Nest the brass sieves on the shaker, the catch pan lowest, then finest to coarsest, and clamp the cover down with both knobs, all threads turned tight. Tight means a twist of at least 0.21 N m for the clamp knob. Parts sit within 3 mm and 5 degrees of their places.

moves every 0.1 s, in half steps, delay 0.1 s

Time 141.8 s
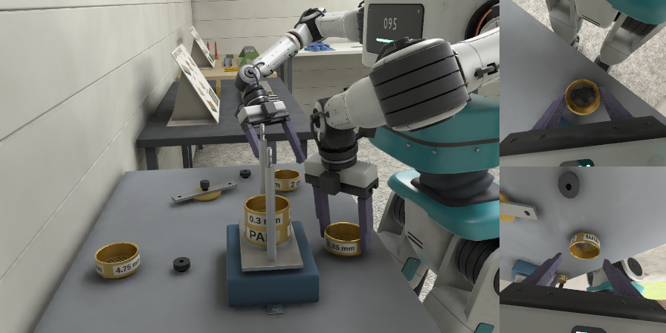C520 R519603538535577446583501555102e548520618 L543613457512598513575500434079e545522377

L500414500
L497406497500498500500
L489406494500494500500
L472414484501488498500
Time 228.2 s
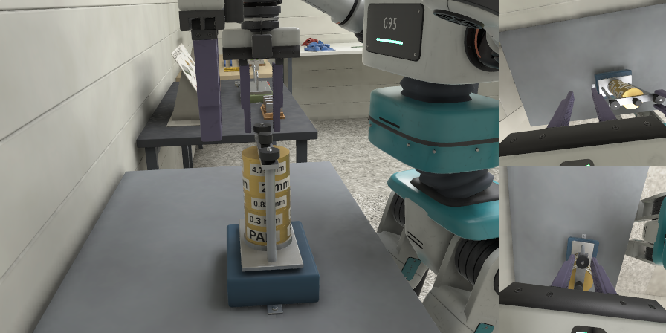C520 R504556455499600500599501515040e507483530 L487539393500600500494500600044e555496371

R500500500500396500500
R500502500500396500500
R502502501502396501500e494516498
R502500501502396501500
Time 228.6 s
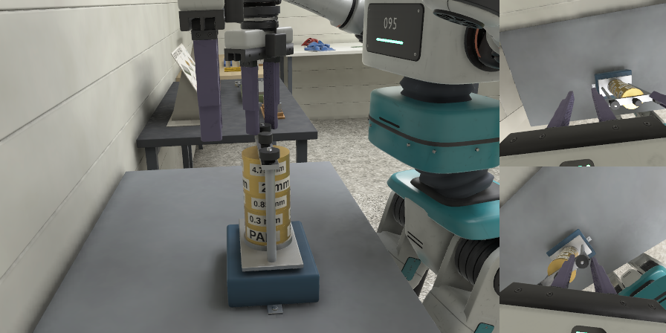C520 R504556455500600499565501576040e504488531 L487539393500600500494500600044e555496371

R501500498500396500500
R498500499500396500500
R500500500500404500500
R500500500502440501500
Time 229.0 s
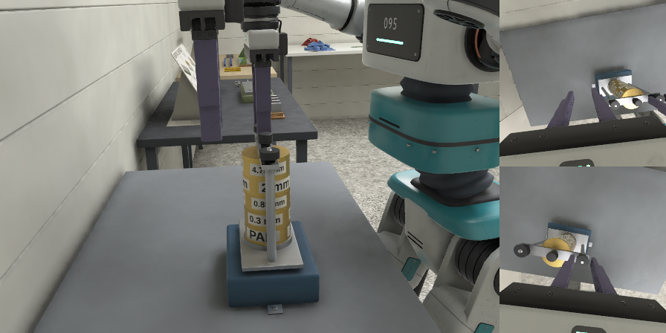C520 R504556455500600499481501598040e503492530 L487539393500600500494500600044e555496371

hold
R500500500500498500500
R500500500500500500460
hold
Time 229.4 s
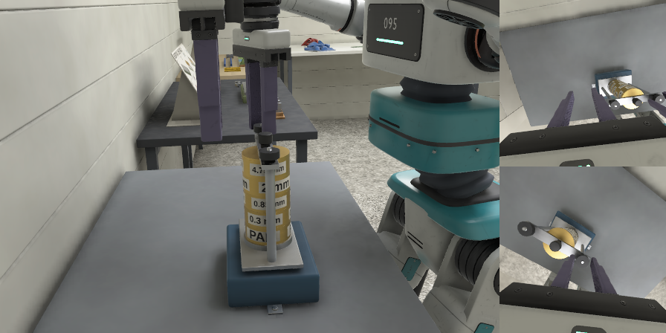C520 R504556455500600500455500590040e503494530 L487539393500600500494500600044e555496371

hold
hold
hold
hold
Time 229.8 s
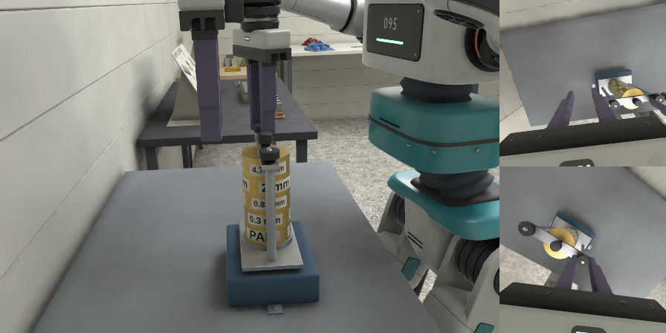C520 R504556455500600500455500589030e503494530 L487539393500600500494500600044e555496371

R499500502500508500500
R499500502500546500500e504488501
R499500502500584500500
R499500502500602500500
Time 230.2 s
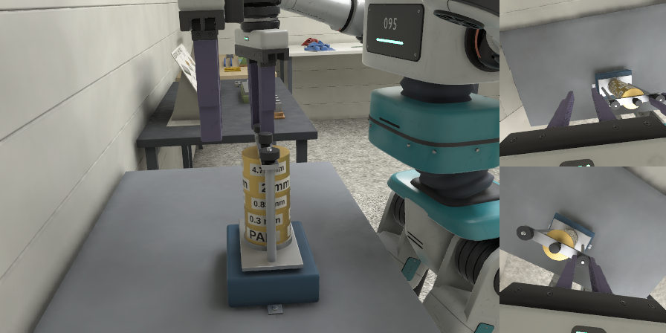C520 R504556455500600500462500592030e503493530 L487539393500600500494500600044e555496371

R499500502500604500500
R499500502500604500500e509474503
R499500502500606500500
R499500502500606500500
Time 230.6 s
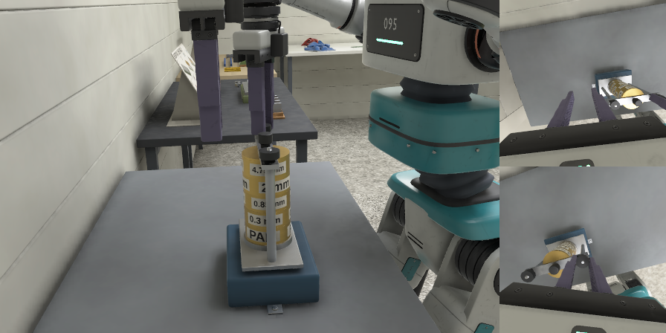C520 R504556455500600500545500589030e504488530 L487539393500600500494500600044e555496371

R499500502500604500500
R499500504500604500500
R499500504500606500500
R501500504500606500500e515472499
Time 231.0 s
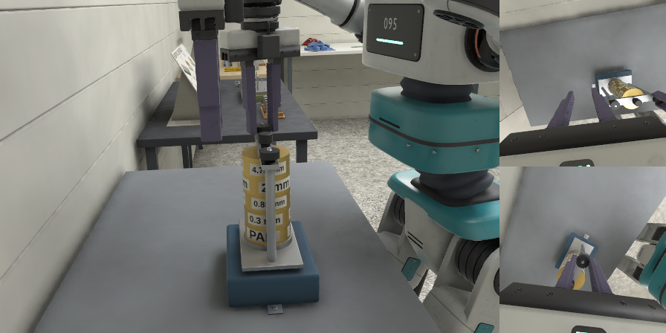C520 R504556454500600500596500529030e506484530 L487539393500600500494500600044e555496371

R501500504500606500500
R501500503500604500500
R501500503500604500500
R501500503500606500500
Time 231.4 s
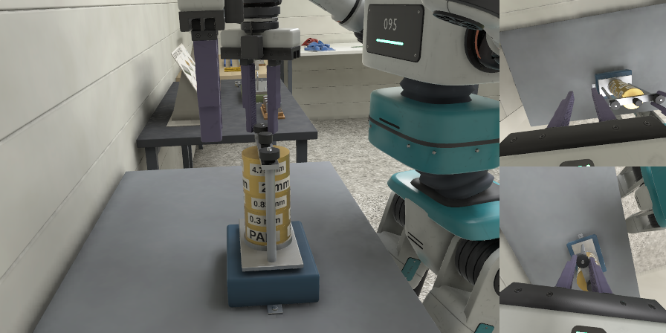C520 R504556454500600500587500451030e510479529 L487539393500600500494500600044e555496371

R501500503500606500500e522468493
R501500503500604500500
R501500503500604500500
R501500503500606500500
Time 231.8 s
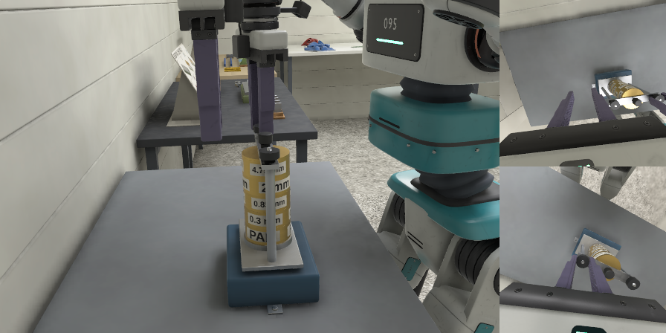C520 R504556455500600500535500406030e514473528 L487539393500600500494500600044e555496371

R501500503500606500500
R501500503500604500500
R501500503500604500500e533470484
R501500503500604500500
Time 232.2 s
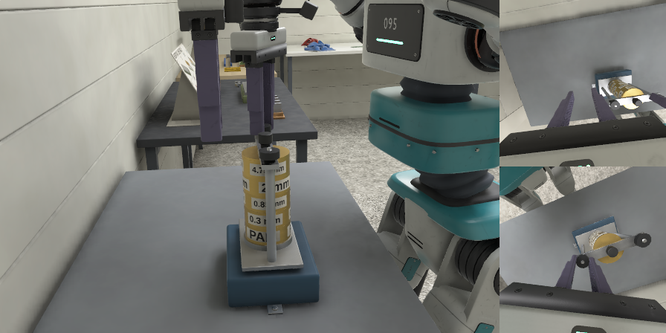C520 R504556455500600500448500414030e519467525 L487539393500600500494500600044e555496371

R501500503500604500500
R502500501500604500500
R502500501500598500500
R502500501500560500500
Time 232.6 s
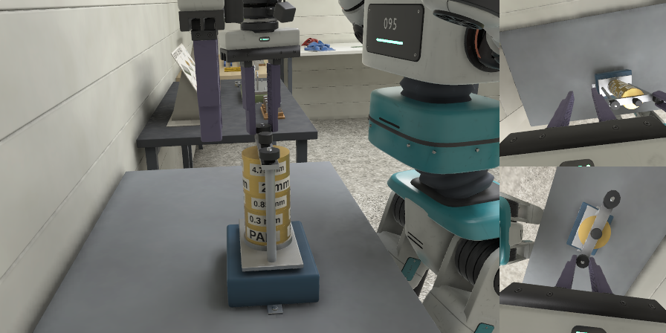C520 R504556455500600500405500468030e526462521 L487539393500600500494500600044e555496371

R499500502500520500500
hold
hold
R500500500500500500510
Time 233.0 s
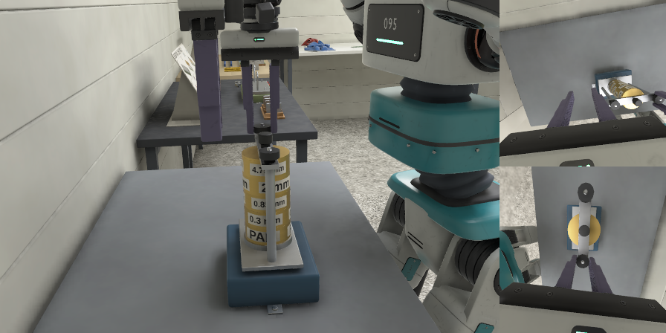C520 R504556455500600500400500505030e529460520 L487539393500600500494500600044e555496371

hold
hold
hold
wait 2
R502500501500476500500
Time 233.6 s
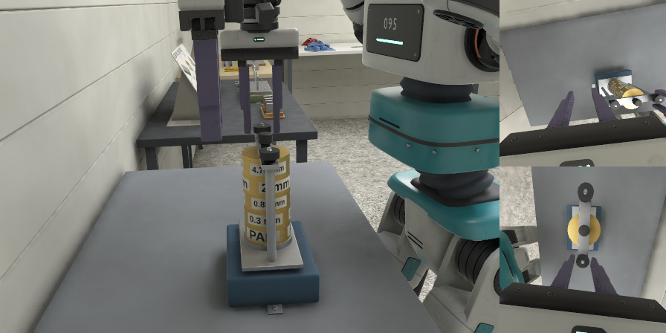C520 R504556455500600500400500505040e529460520 L487539393500600500494500600044e555496371

R502500501500434500500
R499500502500408500500
R498500499500400500500
R498500499500398500500
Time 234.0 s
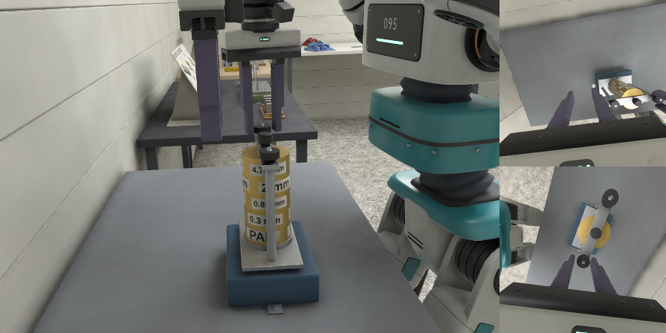C520 R504556455500600500407500463040e524463522 L487539393500600500494500600044e555496371

R500500500500398500500
R500500500500400500500
R500500500500400500500
R500500500500398500500
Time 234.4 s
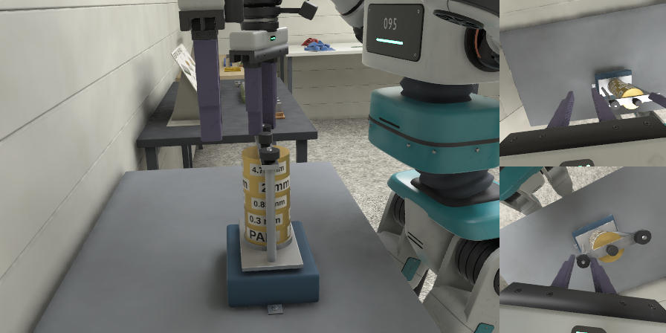C520 R504556455500600500461500408040e518469526 L487539393500600500494500600044e555496371

R500502500500398500500e482520509
R500502500500400500500
R500500500500400500500
R500500500500398500500
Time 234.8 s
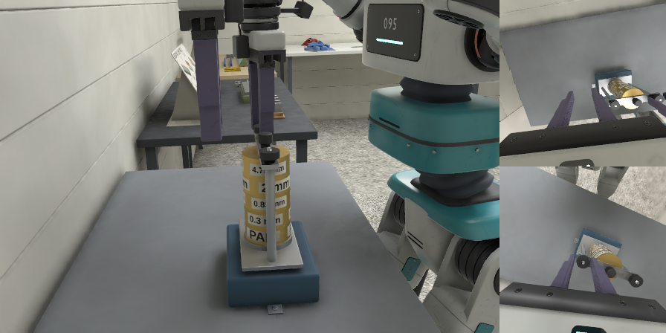C520 R504556455500600500537500407040e513474528 L487539393500600500494500600044e555496371

R500500500500398500500
R500500500500400500500
R500500500500400500500
R500500500500398500500e489520502
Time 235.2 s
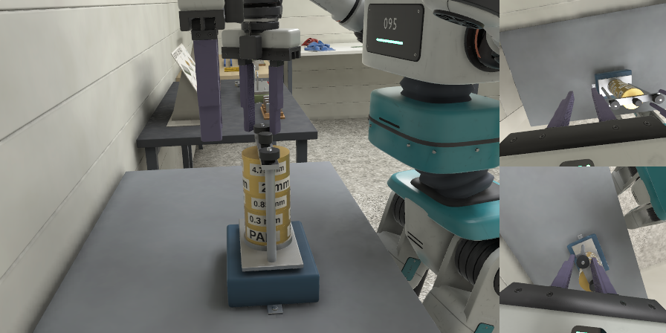C520 R504556455500600500588500452040e509480529 L487539393500600500494500600044e555496371

R500500500500398500500
R500500500500398500500
R500502500500398500500
R500502500500400500500
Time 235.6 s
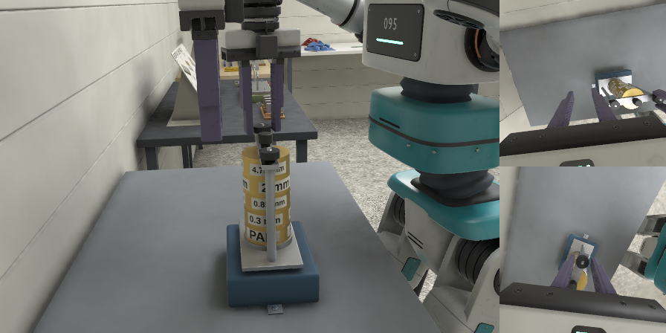C520 R504556455500600500596501528040e506485530 L487539393500600500494500600044e555496371

R500500500502400501500e494516498
R501500498502398501500
R503500499500398500500
R500500500500422500500
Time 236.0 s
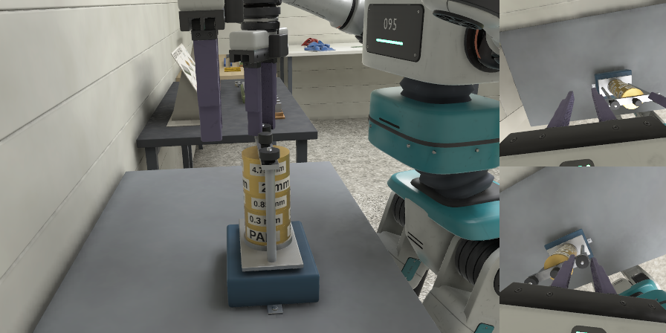C520 R504556455500600500539500592040e504489530 L487539393500600500494500600044e555496371

R499500502500464500500
hold
hold
R500500500500500500460
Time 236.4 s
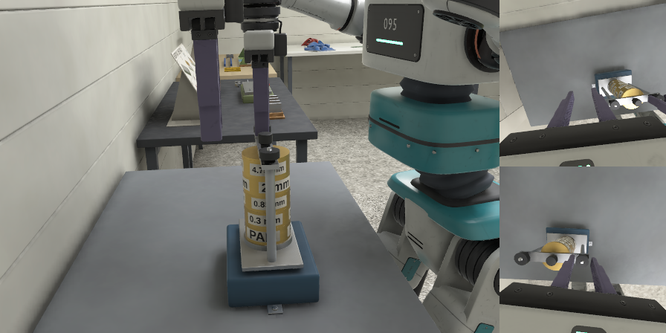C520 R504556455500600499504501600040e503492531 L487539393500600500494500600044e555496371

hold
hold
hold
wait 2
R499500502503524499500
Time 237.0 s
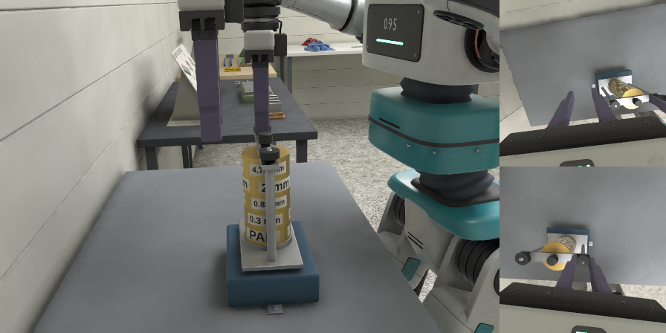C520 R504556455500600499504501600030e503492531 L487539393500600500494500600044e555496371

R499500502503568499500e507482498
R499500502502596501500
R499500502502602501500
R499500502501604498500
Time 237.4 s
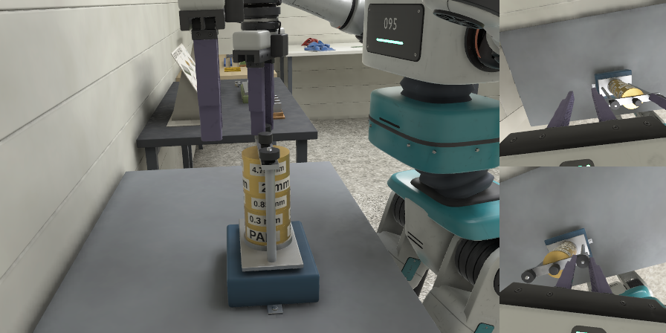C520 R504556455500600499546501589030e504489530 L487539393500600500494500600044e555496371

R499500502501604498500
R499500502501604498500e511474498
R499500502501604498500
R501500503501604498500
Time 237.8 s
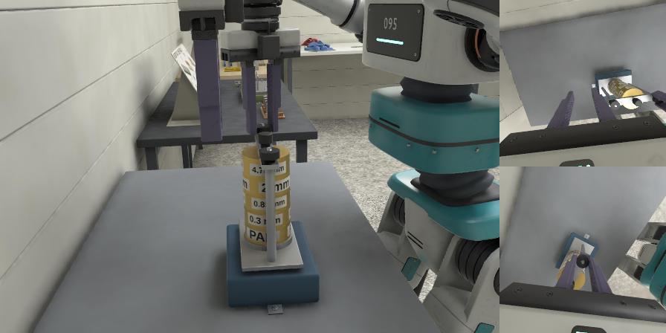C520 R504556454500600499592501538030e506484530 L487539393500600500494500600044e555496371

R501500503501604498500
R501500503501604498500
R501500503501604498500e519472494
R501500503501604498500
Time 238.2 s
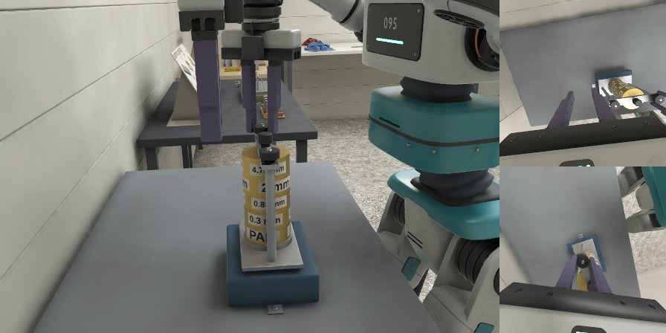C520 R504556455499600500587501451030e509479529 L487539393500600500494500600044e555496371

R501500503501604498500
R501500503501604498500
R501500503498604499500
R501500503498602499500
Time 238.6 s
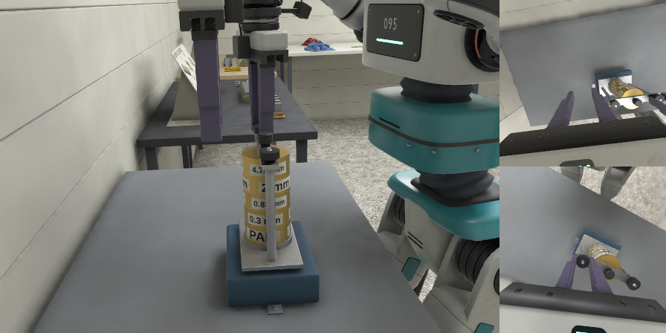C520 R504557455499600501525501403030e513473527 L487539393500600500494500600044e555496371

R501500503498602499500
R501500503500604500500e529470489
R501500503500604500500
R501500503500580500500
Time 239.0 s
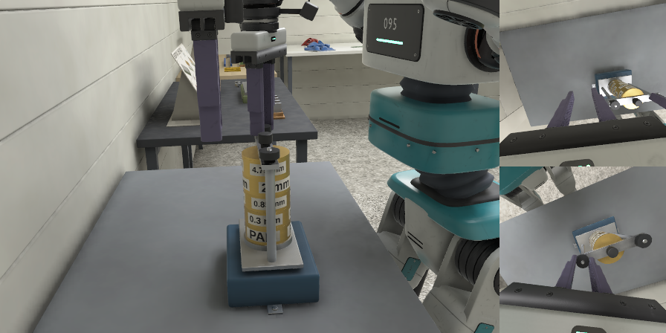C520 R504557455500600501449500414030e519468525 L487539393500600500494500600044e555496371

R501500503500540500500
hold
hold
R501500503500502500514
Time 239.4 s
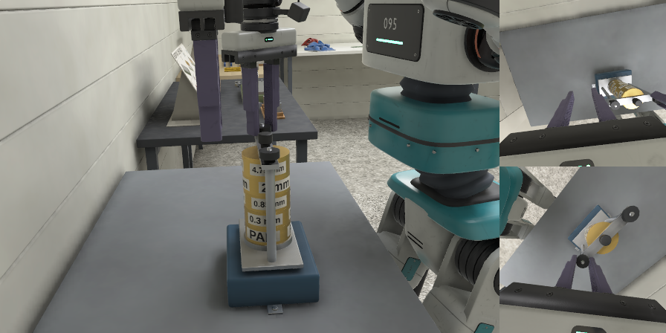C520 R504557455500600500422500438030e521465524 L487539393500600500494500600044e555496371

hold
hold
hold
hold
hold
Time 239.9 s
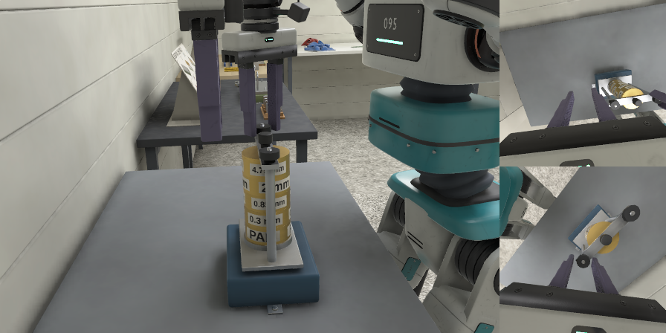C520 R504557455500600501421501438044e521465524 L487539393500600500494500600044e555496371

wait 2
R497488501
R497476503
R496464511
R497456522
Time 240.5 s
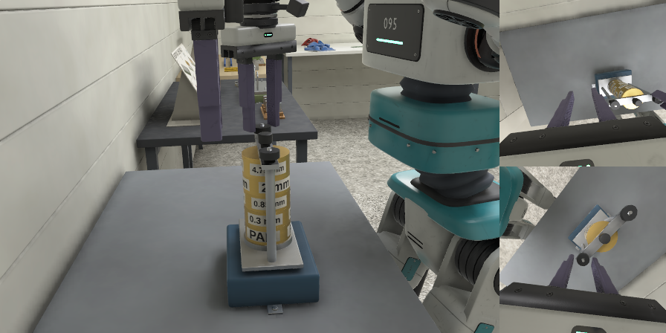C520 R503554455500600500421500439044e522464525 L487539393500600500494500600044e555496371

R497452546
R500450568500500500540
R498458580500500500540
R492470578501500498540
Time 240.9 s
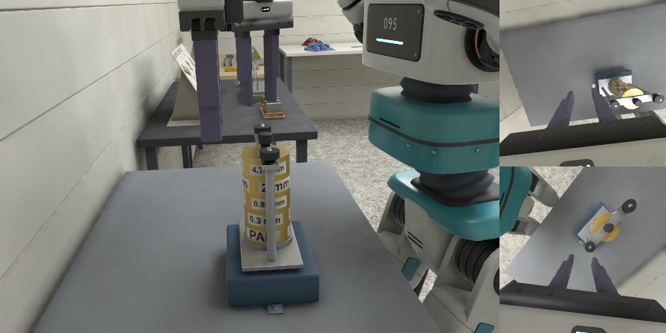C520 R503545463500600500421500439044e524459535 L487539393500600500494500600044e555496371

R485484561501500498540
R483496538503500499527
R488500517
hold
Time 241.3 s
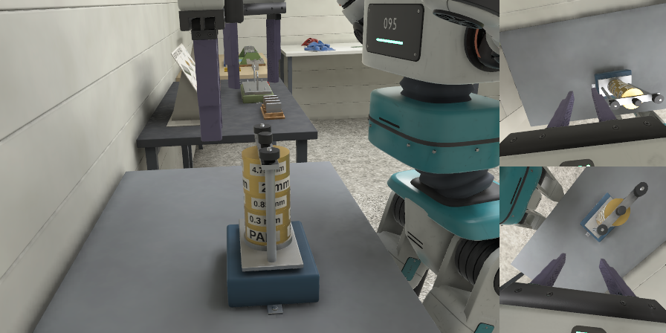C520 R501539478500600499421500438084e525458548 L487539393500600500494500600044e555496371

hold
hold
hold
hold
